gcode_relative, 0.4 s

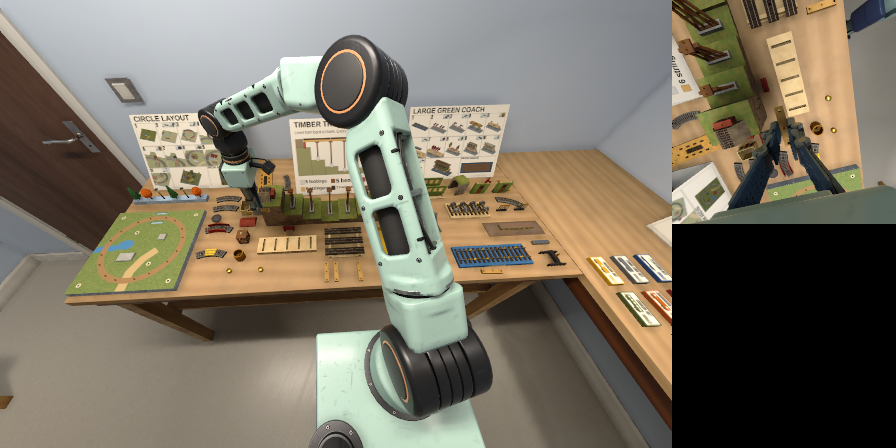R 481 350 174, -1 1 -100, -100 2 1, 13. Base. Camera -5 130 699, 61 -4 -79, -6 -100 0

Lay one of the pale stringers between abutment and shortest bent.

G91 G1 X78.7 Y-39.4 Z12.9 A-0.2 B-0.2 C1.2 S8.6
